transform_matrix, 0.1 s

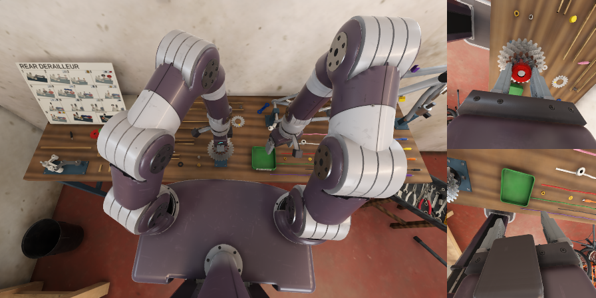R 332 -193 977, -1 1 -100, 39 -92 -1, 79. L 352 36 934, 0 1 -100, 99 11 0, 39. Base. Camera 1 3 1663, 41 2 -91, 5 -100 0
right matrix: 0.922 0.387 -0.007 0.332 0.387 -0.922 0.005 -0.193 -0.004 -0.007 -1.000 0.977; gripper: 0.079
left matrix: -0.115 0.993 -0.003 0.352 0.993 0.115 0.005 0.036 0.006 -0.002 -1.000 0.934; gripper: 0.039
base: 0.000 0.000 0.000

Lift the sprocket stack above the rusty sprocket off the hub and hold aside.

right matrix: 0.922 0.387 -0.007 0.332 0.387 -0.922 0.006 -0.193 -0.004 -0.008 -1.000 0.977
left matrix: -0.596 0.803 -0.006 0.353 0.803 0.596 0.004 0.034 0.007 -0.003 -1.000 0.934; gripper: 0.027
